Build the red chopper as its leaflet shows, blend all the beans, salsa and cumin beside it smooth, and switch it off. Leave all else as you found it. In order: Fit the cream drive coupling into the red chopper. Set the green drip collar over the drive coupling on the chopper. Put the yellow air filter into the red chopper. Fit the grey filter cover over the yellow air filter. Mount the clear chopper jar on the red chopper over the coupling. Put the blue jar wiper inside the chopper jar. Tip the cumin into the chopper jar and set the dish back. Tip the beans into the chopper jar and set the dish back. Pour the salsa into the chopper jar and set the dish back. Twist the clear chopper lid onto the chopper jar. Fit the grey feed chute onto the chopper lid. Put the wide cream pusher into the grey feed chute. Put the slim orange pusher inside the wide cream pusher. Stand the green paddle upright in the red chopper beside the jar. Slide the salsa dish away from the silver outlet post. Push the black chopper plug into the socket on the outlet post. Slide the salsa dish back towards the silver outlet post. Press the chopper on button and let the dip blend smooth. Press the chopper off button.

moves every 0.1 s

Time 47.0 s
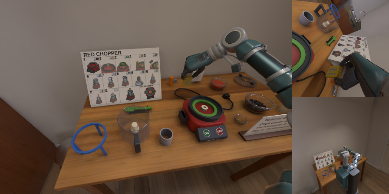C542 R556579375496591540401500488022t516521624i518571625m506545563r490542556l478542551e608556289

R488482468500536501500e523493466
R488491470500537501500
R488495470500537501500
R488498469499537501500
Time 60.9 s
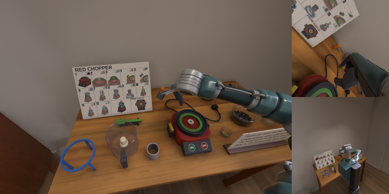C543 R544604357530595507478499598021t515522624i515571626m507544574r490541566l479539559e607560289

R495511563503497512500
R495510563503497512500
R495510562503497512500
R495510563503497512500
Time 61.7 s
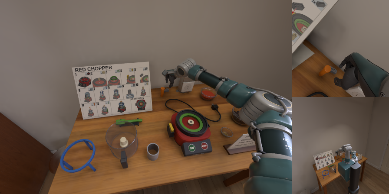C543 R540613404499599513473488596022t515521624i515572625m507544574r490541566l479539559e590566304

R497520542503498509500
R497527533502499505500
R497526519
R498519506
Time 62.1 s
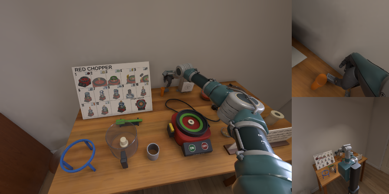C543 R538623418491599514473484595022t515521624i515572625m507544574r490541566l479539559e577572310

R499509499
hold
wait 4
R498499498
hold
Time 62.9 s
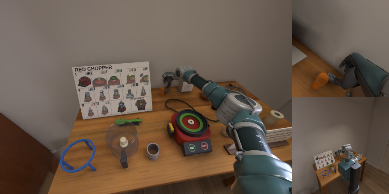C543 R538625418491598515473483595022t515521624i515572625m507544574r490541566l479539559e576574310

hold
hold
R499504497
R499511496
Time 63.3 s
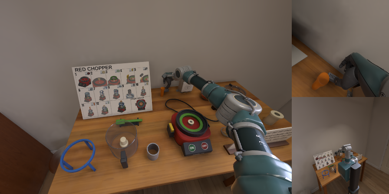C543 R538625418491598515473483595022t515521624i515572625m507544574r490541566l479539559e576574310

R499518496
R499520496
R499519497
R499516498
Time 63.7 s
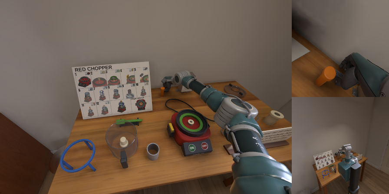C543 R538634417491598515473483595022t515521624i515572625m507544574r490541566l479539559e575578310

R499511498500500501500
R500506498
R500503498
R499503498
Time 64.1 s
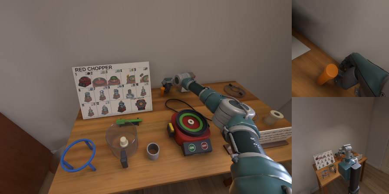C543 R538636418490598515473483595021t515522624i515572625m507544574r490541566l479539559e574580310

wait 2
Rt500504501i500495500
Rt500504500
Rt500505500i500494500
Rt500506500i500494500
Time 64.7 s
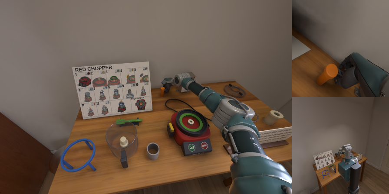C543 R538636418490598515473483595016t515524624i515567626m507544574r490541566l479539559e574580311

Ri500494500
Rt499504500i500494500
Rt500505500i501494500
Rt500505500i501494500
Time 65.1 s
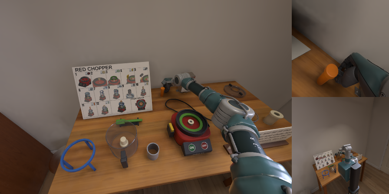C543 R538636418490598515473483595010t515528625i515561626m507544574r490541566l479539559e574580310

Rt500503499i501496499
Rt500509497i501490496m500500498r500500498l500500499
Rt501516495i502485494m500500497r500500497l500500497
Rt501518494i503484493m500500497l501500497
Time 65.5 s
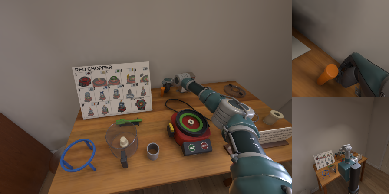C543 R538636418490598515473483595007t515529624i516558625m507544572r490541565l479539558e574580310

Rt501518495i503484494m500500497r500500497
Rm500500497r500500497l501501498
Rm500500497l500500498
Rm500500497r500500497l500500498
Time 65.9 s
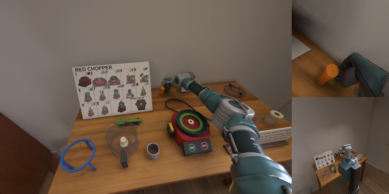C543 R538636418490598515473483595007t516529624i516559625m507544568r491541561l479540555e574580310

Rm500500497l500500498
R499501498m500500497r499500497l500501498
R499496498
R500490499m500500497r500501498l500501498
R501477499e505488500
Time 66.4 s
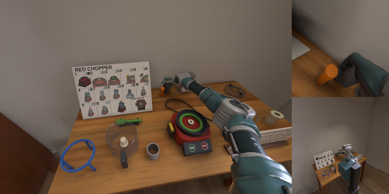C543 R538635418490598515473483595007t515530624i516559625m507544565r490541558l478541552e575579310

R502465498e508482500
R501453496t502517495m500501499r500501499l500501499e510479499
R498449492e512478497
R491458478500504500500
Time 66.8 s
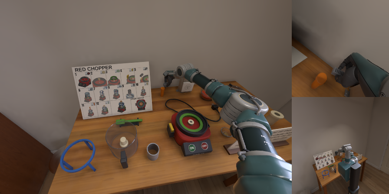C543 R539619416490598515473483595007t515530624i516559625m507545563r490542557l478542551e580571309

R485473463500509499500t503517495r499501499
R480487450500513500500
R478493446500516500500
R476499442499517500500
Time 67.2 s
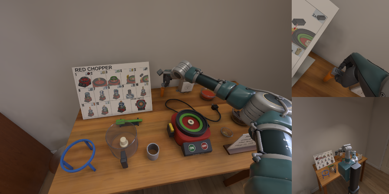C543 R532611399493598517489482598007t516529624i516559625m507545563r490543556l478542551e591567303

R475501441499517500500
R475501439499517501500e506503495
R475501439499517500500e499501501
R476503442499517500500
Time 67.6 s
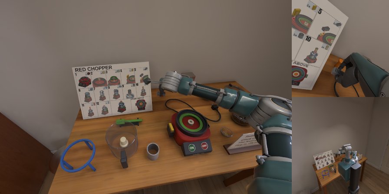C543 R523611376496598518512482598007t516529624i516559625m507545563r490543556l478542551e594568301

R477507448499516500500
R480516455499513500500
R483526461499509499500
R489537475499505499500e491518503
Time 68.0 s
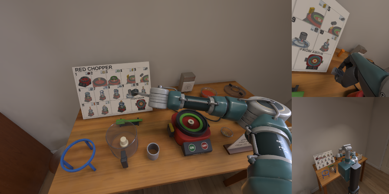C543 R516616358500598519530482594007t516529624i516559625m507545563r490543556l478542551e589572304

R495542488e493518500
R498535497e497515498
R499523498e499510498
R499510499
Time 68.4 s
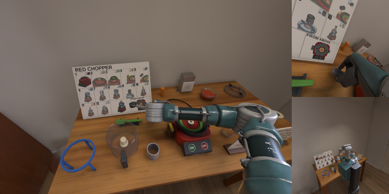C543 R515630355501598518532482593007t516529624i516559625m507545563r490543556l478542551e587578304

hold
hold
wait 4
R500500500
hold
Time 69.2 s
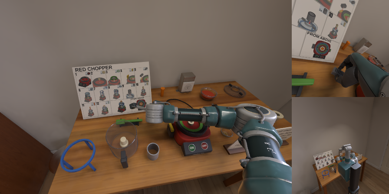C543 R515631355501598518531482593007t516529624i516559625m507545563r490543556l478542551e587579304

hold
hold
R499504499499500500500
R499508499497500501500
R499511500496500501500
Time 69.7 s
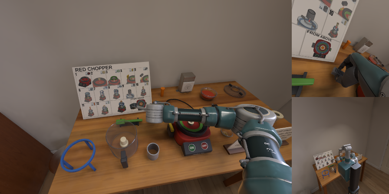C543 R515633355500599516532484594007t516529624i516559625m507545563r490543556l478542551e587579304

R499509500497500500500
R499506499
hold
R499500499
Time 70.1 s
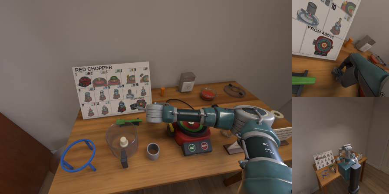C543 R515636355500599514532487594007t516529624i516559625m507545563r490543556l478542551e586580304

hold
hold
Rt501509498i501492498
Rt500499500i500499500
Ri500501500
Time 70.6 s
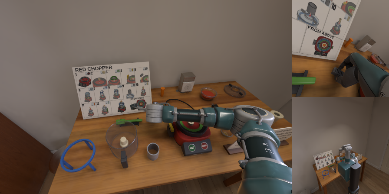C543 R515636355500599514532487594009t516528624i516560626m507545563r490543556l478542551e586580304

Rt500498500i500501500
Rt500498500i500502500
Rt500498500i500503500
Rt500494500i500509500m500499504r500500503l500499503
Rt499496500i499508500r500499504
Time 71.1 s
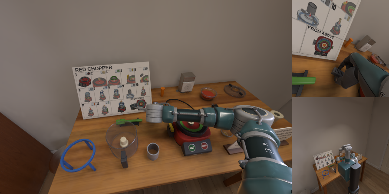C543 R515636355500599514532487594016t516524624i516566626m507544565r490542558l478541552e586580304

Rm500498508r500498507l501498506
Rm500499507l500499503
Rm499500506r500501503l500500503
Rm499500502r500500502l500500502
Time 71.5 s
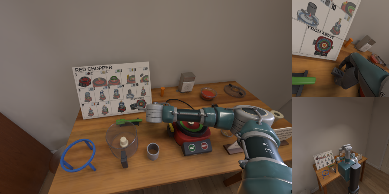C543 R515636355500599514532487594018t515523624i515570626m507543572r490541563l478540556e586580304

Rm500501502r500500502
hold
Rt499500500l501500501
Rr500499501
hold
R499499499t499497500i500503500l500499501
R499494499t499491500i500508500
R499489499t499483500i499513500
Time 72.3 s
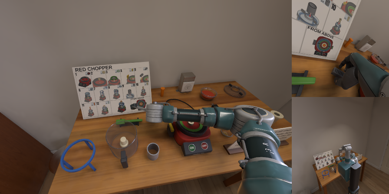C543 R515635355500599514532487594023t514520624i515573626m507544574r490540566l478539559e586580304

R499483499500496499500t500485500i499514500
R500482498500490497500t501491500
R500485498501479494500
R499493498501470492500e520485489
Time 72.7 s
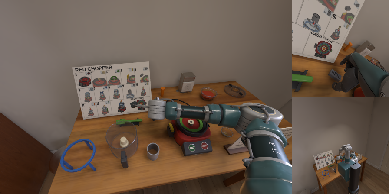C543 R515629355502599514517486597044t515506624i514587626m507544574r490540566l478539559e589576303

R499497499502466491500e522484487
R498498498502465491500i501501500
R498498498502465491500
R499498498502465490500
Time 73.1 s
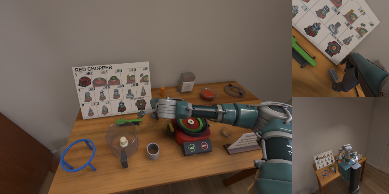C543 R515628355507598518468485594045t515506624i515587626m507544574r490540566l478539559e597571298

R500499498502465490500
R499499498501465491500
R499499498501465491500e509481494
R499499498502465491500
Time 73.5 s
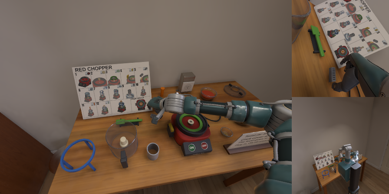C543 R515628355509597523427491567045t515506624i515588626m507544574r490540566l478539559e601565295

R500499498502468491500
R500499498501473492500
R499499499501480494500
R499499499501487497500
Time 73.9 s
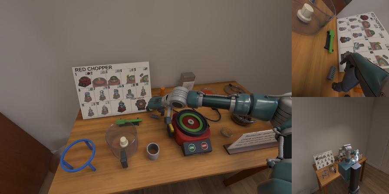C543 R515628355509595528407498537045t515506624i515588626m507544574r490540566l478539559e601559295

hold
R500500498500498499500
R499500498
hold
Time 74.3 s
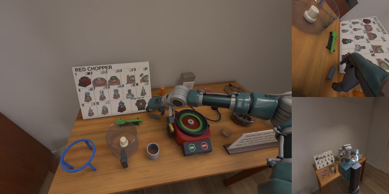C543 R515628355509595530404500529045t515506624i515588626m507544574r490540566l478539559e601559295

hold
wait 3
R499501498
hold
hold
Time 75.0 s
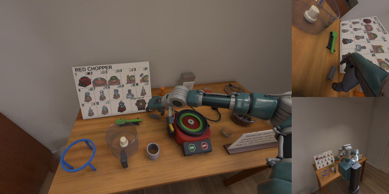C543 R515628355509595529404500529045t515506624i515588626m507544574r490540566l478539559e601559295

hold
R499507498
R499515498
R499519498
R499518498
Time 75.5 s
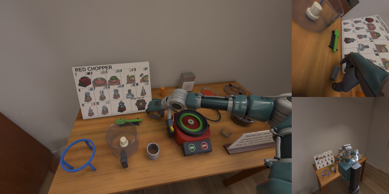C543 R515633354509595529404500529045t515506624i515588626m507544574r490540566l478539559e600561296

R499514498
R499509498
R499503499
Rt500501500
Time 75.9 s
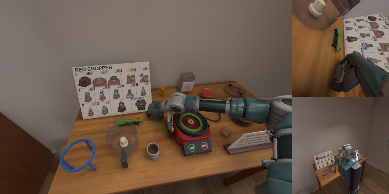C543 R515637354509595530404500529045t515505624i515588626m507544574r490540566l478539559e600563296

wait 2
Rt501505500i500497500
Rt500505500
hold
Rt501505500i500497500
Rt501505500
Ri500497499
Rt501505500i500497499
Rt501505500i500496500
Ri500495500
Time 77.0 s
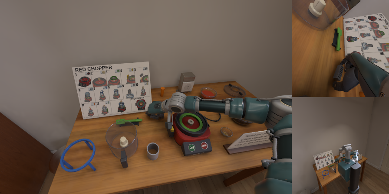C543 R515637354509595530404500530039t514509624i515582625m507544574r490540566l478539559e600563296

Rt501505500i500495500
Rt501505500i500495500
Ri500495500
Rt501505500i500495500
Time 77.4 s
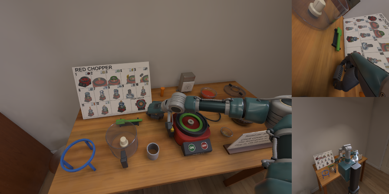C543 R515637355509595530404500529033t514513624i515577625m507544574r490540566l478539559e600563296

Rt501505500i500495500
Rt501501500i501500500
Rt502509500i501492499m500500499r500500499l501500499
Rt502517498i502484497m500500497r500500497l501500497
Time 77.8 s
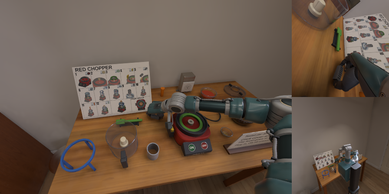C543 R515637355509595530404500529031t514513624i515574625m507544574r490540565l479539559e600563296

Rt503523496i503479495
Rt503523496m500500497r500500497l501500497
Rt503524496i502479495m500500497r500500497l501501497
Rm500500497
Rm500500497r500500497l500500498
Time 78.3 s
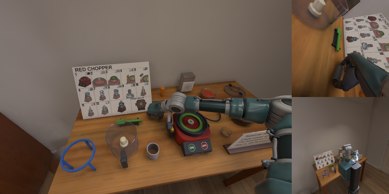C543 R515637354509595530404500529029t514515624i515573625m507544569r490540561l479540555e600563296

Rm500500497r500501497l500500498
hold
R499496499m500500497r500501498l500501498e499495501
R499490499
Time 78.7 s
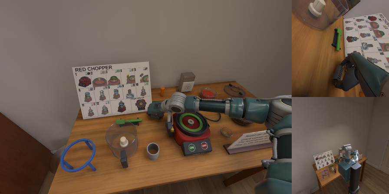C543 R515637354509595529404500529029t514515624i514574625m507544566r490541558l479540553e600562296

R499477499
R501468497500501500500m500501498r500501499l500501499
R503459493500506500500
R505457487500513500500
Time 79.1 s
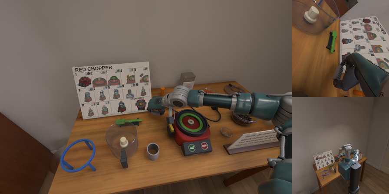C543 R516625353510595529405500532029t514515624i514574625m507545563r490541557l478541551e602558294

R510462478500522500500r499501499
R515471471500531500500e511491486
R517483469499536500500
R516492471500537500500
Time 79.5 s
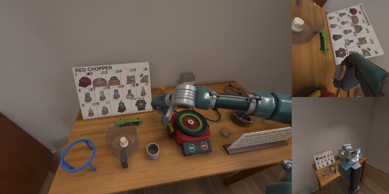C542 R520613347519595524421500562029t514515624i514574625m507545563r490542556l478541551e605554290

R515499473500537500500
R514502474500536500500
R515507473499533499500e492503510
R515511473499529499500t501523496r500501499e493502509
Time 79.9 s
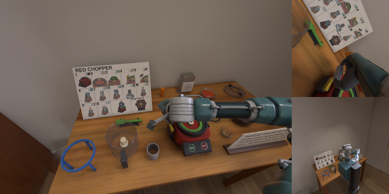C542 R527613336527595513461499592029t514515624i514574625m507545563r490542556l478541551e603555292

R512511479499521499500
R507507486500513499500
R502504493499506499500
hold
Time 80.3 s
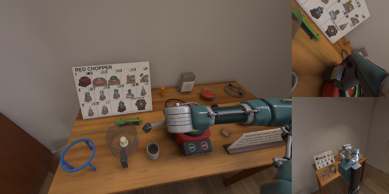C543 R532616326530595505485499599029t514515624i514574625m507545563r490543556l478541551e603556294

hold
hold
hold
R499502500499500499500
R499505502
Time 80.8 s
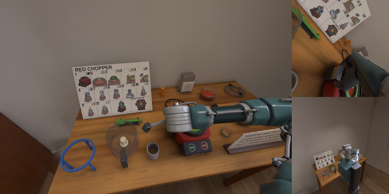C543 R532616327531595504485501599029t514515624i514574625m507545563r490543556l478541551e602556294

R498507501499500499500
R498507500
R499505499
hold
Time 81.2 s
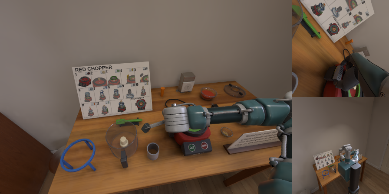C543 R532619327532595503485502599029t513515624i514574625m507545563r490543556l478541551e602558295

hold
hold
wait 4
R499502499
R499504499
